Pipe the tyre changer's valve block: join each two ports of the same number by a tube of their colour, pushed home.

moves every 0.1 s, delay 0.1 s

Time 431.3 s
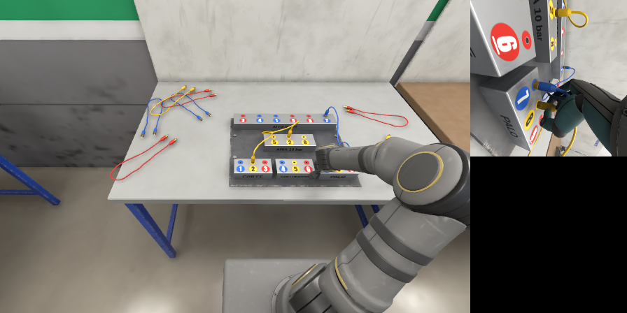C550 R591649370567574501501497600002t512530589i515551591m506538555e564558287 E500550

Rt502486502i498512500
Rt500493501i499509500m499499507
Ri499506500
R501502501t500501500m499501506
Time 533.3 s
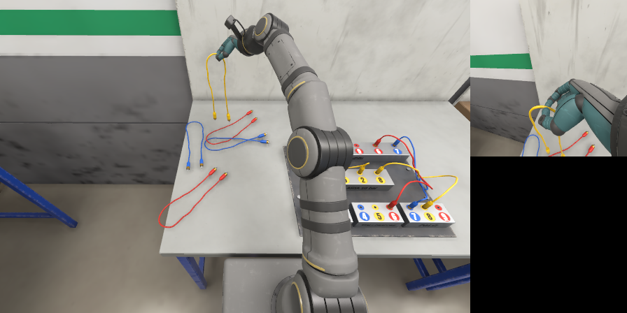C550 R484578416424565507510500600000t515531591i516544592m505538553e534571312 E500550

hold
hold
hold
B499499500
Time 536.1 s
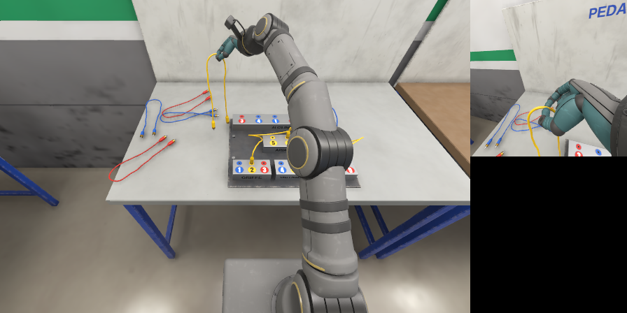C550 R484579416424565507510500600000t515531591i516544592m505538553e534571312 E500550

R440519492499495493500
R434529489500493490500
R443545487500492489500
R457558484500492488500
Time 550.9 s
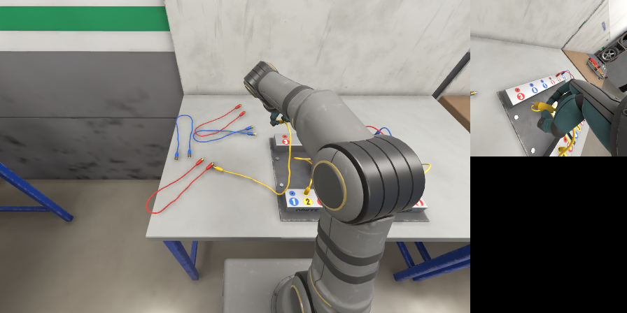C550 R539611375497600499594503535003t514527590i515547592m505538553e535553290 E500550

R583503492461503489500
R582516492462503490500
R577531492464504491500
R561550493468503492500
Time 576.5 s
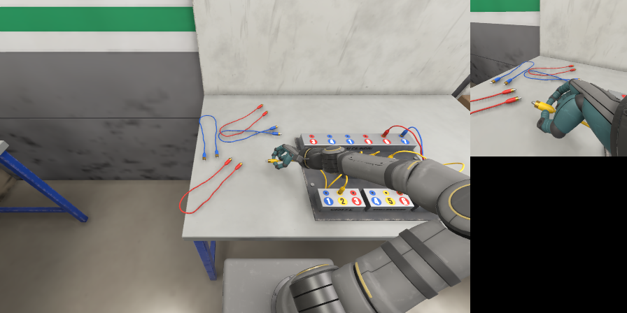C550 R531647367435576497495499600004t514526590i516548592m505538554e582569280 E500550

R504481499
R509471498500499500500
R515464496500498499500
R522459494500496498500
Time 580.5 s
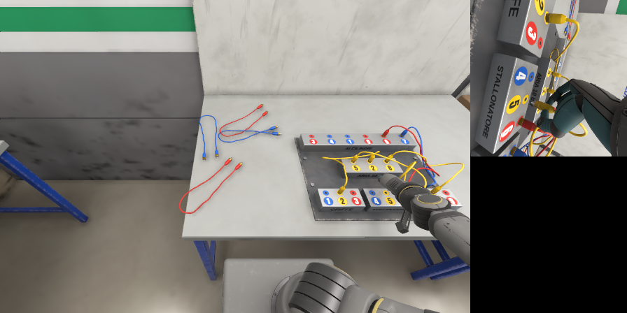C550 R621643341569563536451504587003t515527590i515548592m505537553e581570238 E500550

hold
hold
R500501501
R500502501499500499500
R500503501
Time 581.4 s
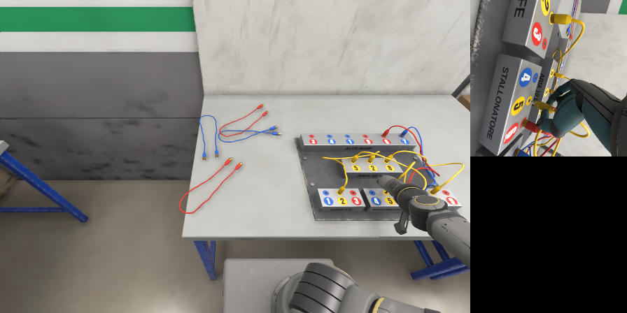C550 R621645340569563536451505587003t515527590i516548592m505537553e582571238 E500550

R501505501
R501505501
R500505500
Ri501494497
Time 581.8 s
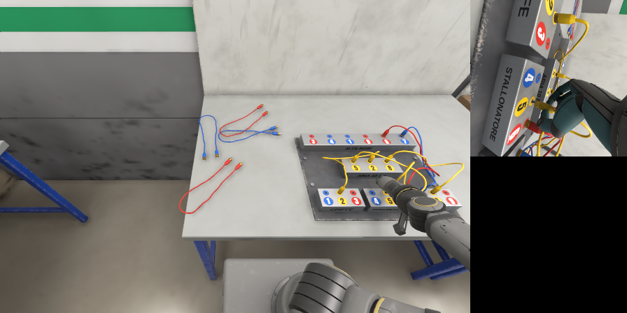C550 R622646340569563536451505587003t515527590i516548592m505537553e583572239 E500550

Rt501508497i501493497
Rt502509497i501492496
Rt502510496i501491495
Rt503511495i502490494
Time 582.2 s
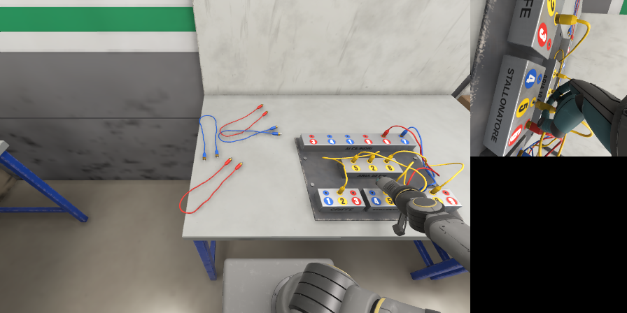C550 R622647340569563536451505587003t514527590i516548592m505537553e583573239 E500550

Rt502512495i502489494
R501502501500500501500
R501502500499500505500
R502501499497500509500i498488492
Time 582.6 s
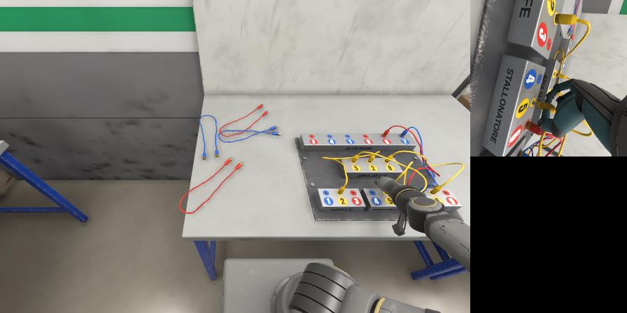C550 R621647340569563536451505587002t514528589i520549593m505538553e583573238 E500550

R502501498496500512500
R502501499496500513500
R501501500497500510500
Rt502510496i502489494
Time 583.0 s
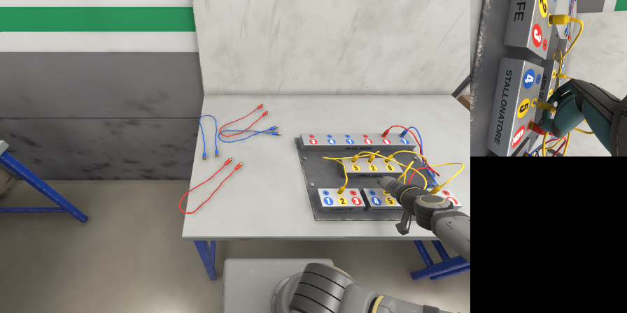C550 R622647340562570534450502587002t513528590i515549592m505538552e582571241 E500550

Rt503511495i503488493
hold
hold
R500502500t503513494i503486491
R500504500t504517491i504482488
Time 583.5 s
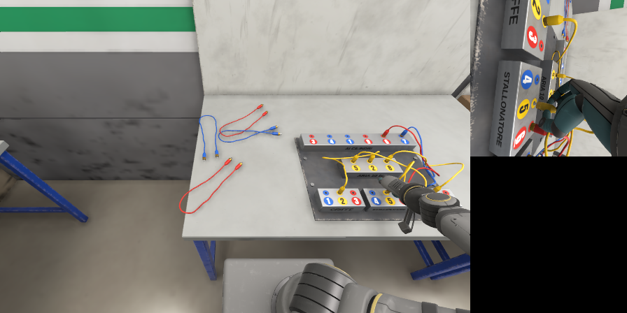C550 R622647340559574533450501587002t513529589i515549592m505538552e582570242 E500550

R500506499t504518490i504482487
R500507499
R500507499
Rt505517491
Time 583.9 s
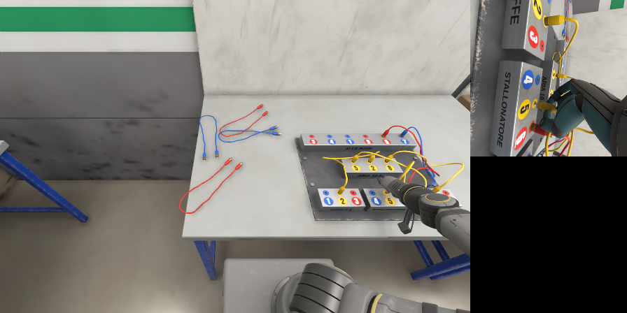C550 R622648340559574533450501587001t512529589i515549592m505538552e583570242 E500550

Ri504481487
hold
hold
R500507498t507523485i506476480
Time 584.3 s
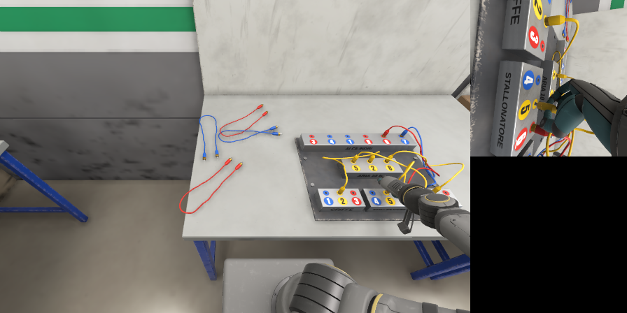C550 R622648340559574533450501587001t511529589i515549592m505538552e583570242 E500550

R500508498t508525482i507474477
R501509497t507526482
R501510497
Ri507473476
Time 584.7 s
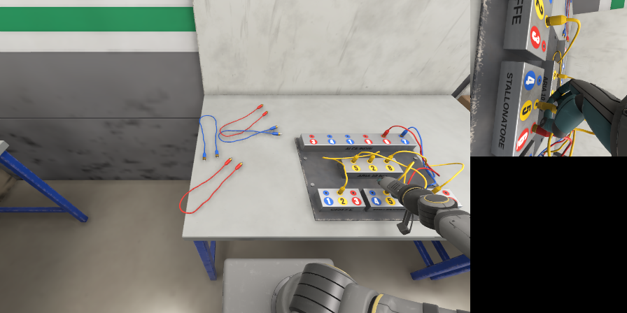C550 R622648340559574533450500587001t511530589i515549592m505538552e583571241 E500550

hold
hold
hold
hold
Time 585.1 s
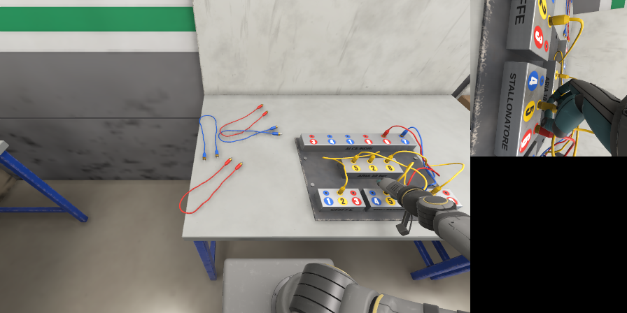C550 R622650340559574533450500587000t511531589i515550592m505538552e584572241 E500550

R500502499
R500500501
R500499501t507518490i505479484m500499502
Rt504501498i501496495m500497505
Rt503489501i499510499m500500507
Rt502487501i498512499m500501508
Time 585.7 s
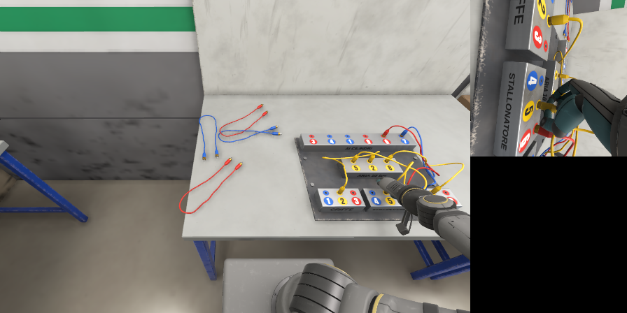C550 R622649340558574533450501587001t512529589i515550592m505536554e584571242 E500550

Rt502486502i498513500m500501509
R500501502t500493501i499506500
Rt500499500i500501500m499500507
Rm499501506
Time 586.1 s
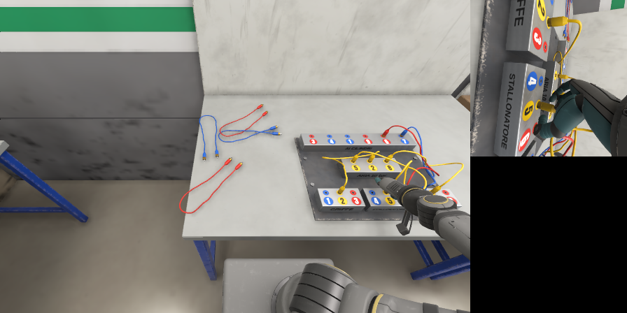C550 R621649340559574533450501587020t514516591i514562591m506536560e583571242 E500550

R499500501m499502506
R496496499m500502506
R490488496
R484477492
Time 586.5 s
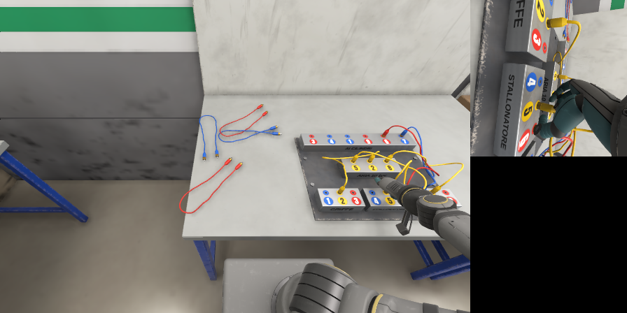C550 R621649340559574533450501587018t514518590i514561591m505536563e583571241 E500550

R479461489500500499500m500501500
R477448487m500500497
R480440489m500499496e444467491
R484437492
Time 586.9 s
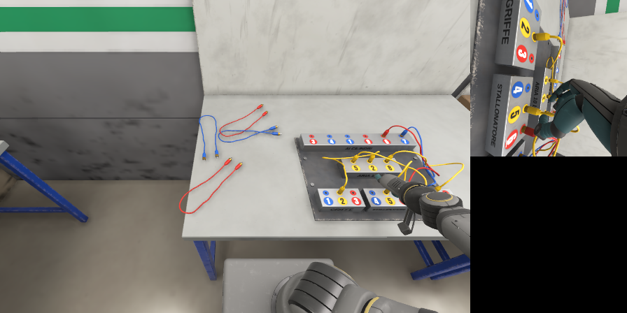C550 R616639336559574533450501587019t514518590i514561591m505538566e573564238 E500550

R488441495
R491448497
R495464499
R498480500
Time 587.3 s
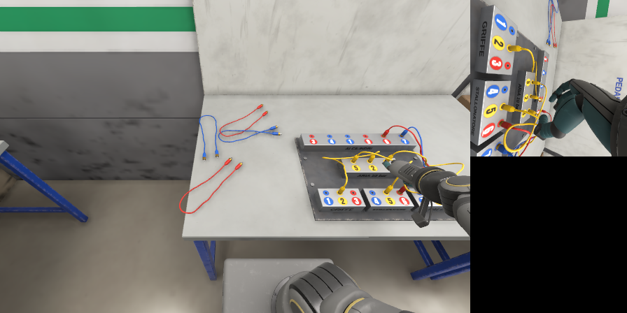C550 R611618334559574533451501587018t514518590i514561591m505536563e555555236 E500550

hold
hold
R500499501
hold
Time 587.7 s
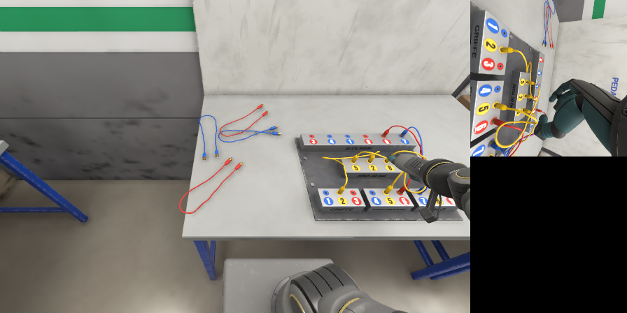C550 R611615334559574533450501587018t514518590i514561591m505536563e554555236 E500550

B500501500
B500508500
B500522500
B500538500
B500551501
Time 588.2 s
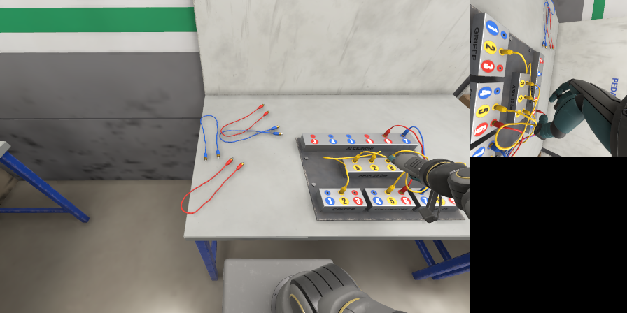C550 R610615334559574533450501587018t514518590i514561591m505536563e553555236 E500550

B500559501
B500561501
B501557500
B501548500
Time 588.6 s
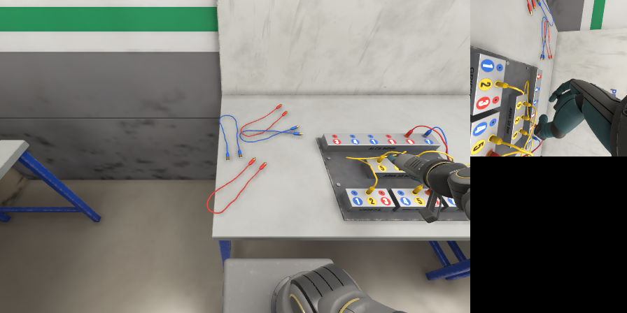C550 R611615334559574533450501587018t514518590i514561591m505536563e554555236 E500550

B500535500
B500519500
hold
hold
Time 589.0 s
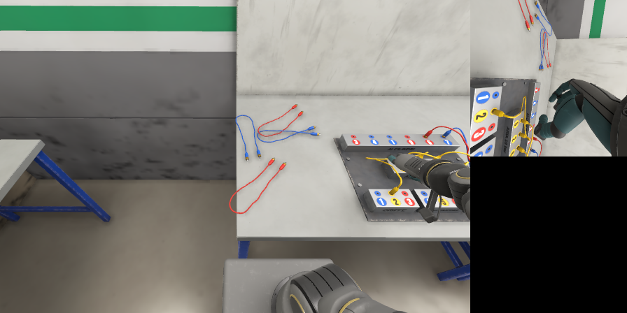C550 R611615334559573533450501587018t514518590i514561591m505536563e556555236 E500550

hold
hold
hold
hold
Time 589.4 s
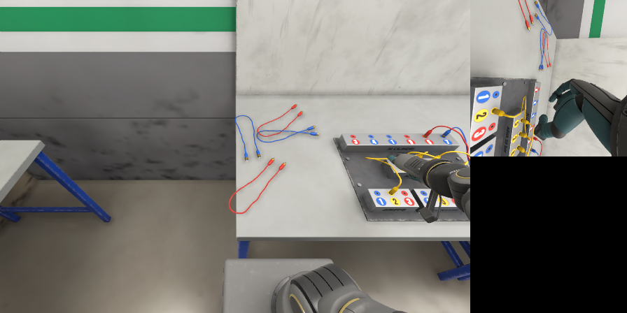C550 R611615334559574533450501587018t514518590i514561591m505536563e554555236 E500550

hold
R500500502
R500499505502501501500
R499496511504504503500
R498494518507507505500
